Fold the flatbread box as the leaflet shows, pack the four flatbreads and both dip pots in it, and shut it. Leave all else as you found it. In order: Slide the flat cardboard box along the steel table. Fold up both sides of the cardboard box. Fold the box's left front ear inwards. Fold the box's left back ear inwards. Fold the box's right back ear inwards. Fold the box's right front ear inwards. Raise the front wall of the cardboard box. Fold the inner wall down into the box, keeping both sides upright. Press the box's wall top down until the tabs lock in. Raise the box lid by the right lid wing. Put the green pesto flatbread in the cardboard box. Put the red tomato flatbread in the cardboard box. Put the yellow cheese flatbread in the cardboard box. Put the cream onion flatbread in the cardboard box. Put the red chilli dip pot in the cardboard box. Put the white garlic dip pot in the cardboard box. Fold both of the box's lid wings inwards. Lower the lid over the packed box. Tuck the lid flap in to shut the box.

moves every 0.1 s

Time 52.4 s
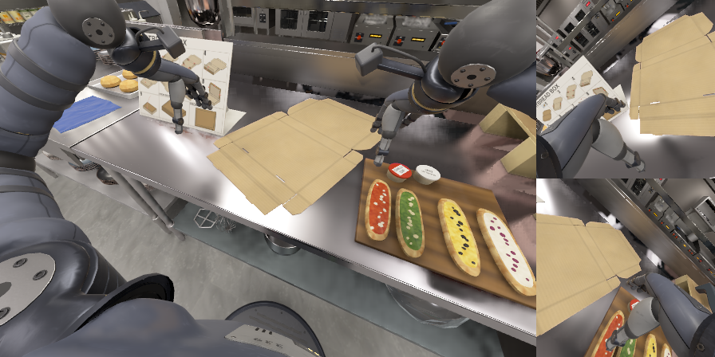C549 R558561329500600500534500594096t515488623i521606624m504606625r487607622l472604602e618532264 L455558352500600500466500406096t515512623i521394624m504394625r487393622l472396602e383554305 E520549

hold
R500499500 L500499500
R500495500e500496500 L500495500e500496500
R500491500e500491500 L500490500e500490500
R500487499e500486500 L500487499e499486499
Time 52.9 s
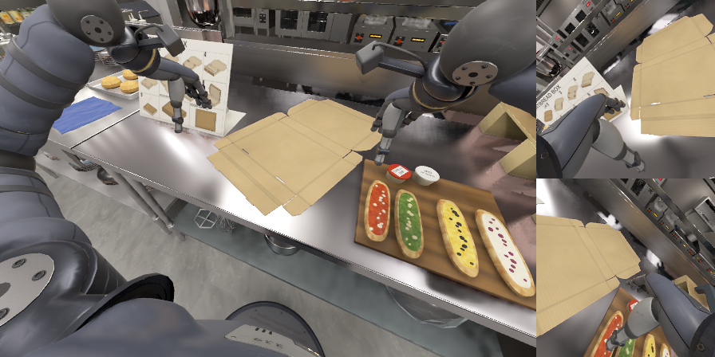C549 R558560329500600500534500594096t515488623i521606624m504606625r487607622l472604602e617532264 L455558352500600500466500406096t515512623i521394624m504394625r487393622l472396602e383554305 E520549

R500483499e500482500 L500484499e499483499
R500479500e500480500 L500479500e500480500
R500476500e499478500 L500475500e502479503
R500477500e499479500 L500477500e502481503
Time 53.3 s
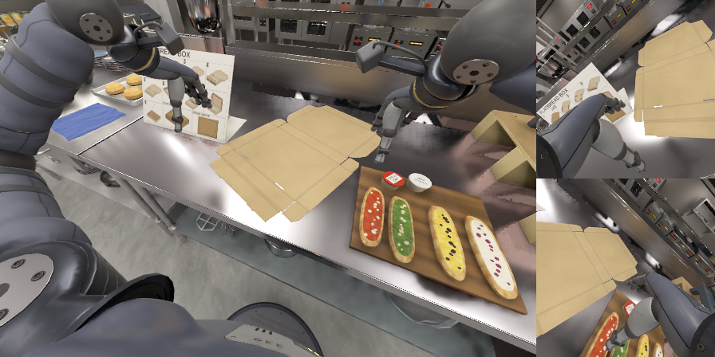C549 R558560329500600500534500594096t515488623i521606624m504606625r487607622l472604602e617531264 L455557352500600500466500406096t515512623i521394624m504394625r487393622l472396602e383553305 E520549

R500480500e500481500 L500480500e501482501
R500481500e500481500 L500481500e500481500
R500480500e500481500 L500480500e500481500
R500481500e500482500 L500481500e500481500
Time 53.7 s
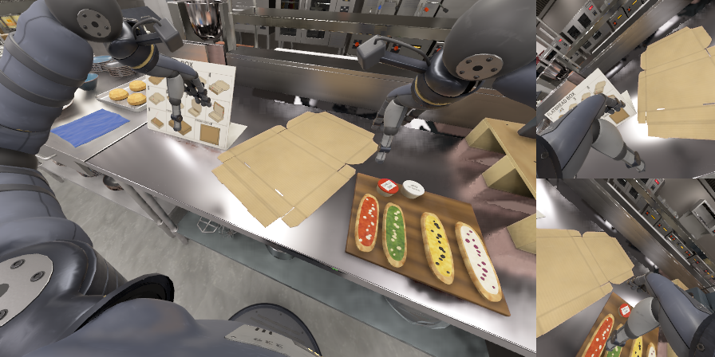C549 R558559329500600500534500594096t515488623i521606624m504606625r487607622l472604602e617531264 L454556352500600500466500406096t515512623i521394624m504394625r487393622l472396602e384553306 E520549

R500482499e500482500 L501482500e500482500
R500482500e501482500 L500482500e500482500
R500480500e500480500 L500481499e500480500
R500481500e500480500 L500480499e500480500
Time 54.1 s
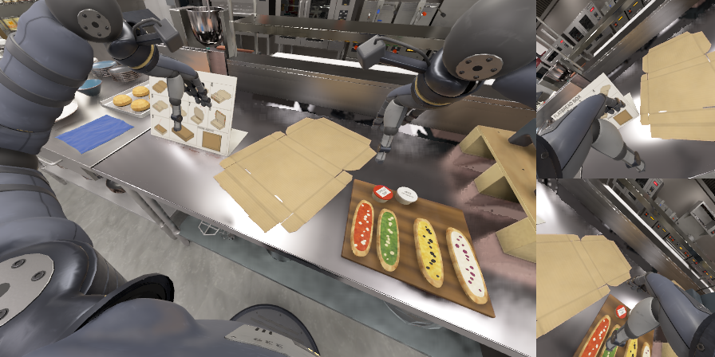C549 R558559329500600500534500594096t515488623i521606624m504606625r487607622l472604602e617531264 L455556352500600500466500406096t515512623i521394624m504394625r487393622l472396602e384553305 E520549

R500481499e501481500 L500481500e500480499
R500480500e501480500 L500480500e499479499
R501479500e500478500 L500478500e500478500
R500478500e500478500 L500478500e500478500
